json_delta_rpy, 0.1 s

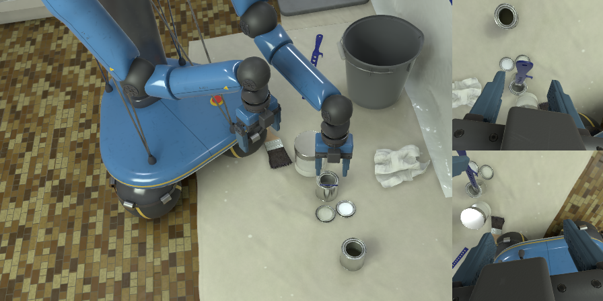R 459 41 521, 0 0 -100, 0 -100 0, 94. L 590 178 374, 7 -8 -99, -69 -72 1, 60. Camera 1142 -444 1576, -53 29 -80, 60 79 -11

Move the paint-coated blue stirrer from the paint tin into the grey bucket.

{"left": {"position": {"x": 0.5, "y": 0.0, "z": -0.2}}}
